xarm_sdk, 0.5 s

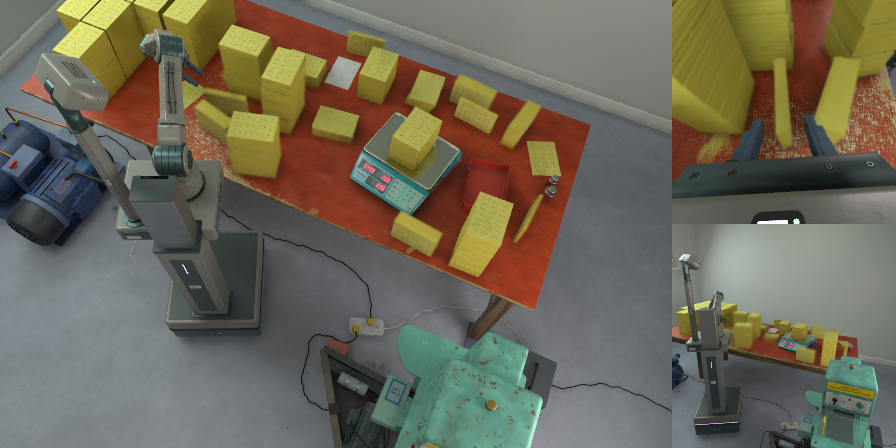R 604 6 195, -18 -74 -64, -97 25 -1, 50. Base. Camera -993 -492 1940, 46 -4 -89, -2 -100 3
arm.set_servo_cartesian([603.7, 5.8, 194.7, -179.0, -50.0, -105.0])
arm.set_gripper_position(384)
base.move(0.0, 0.0, 0.0)

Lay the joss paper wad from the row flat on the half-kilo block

arm.set_servo_cartesian([603.0, -20.3, 114.1, -178.6, -49.6, -105.4])
arm.set_gripper_position(430)
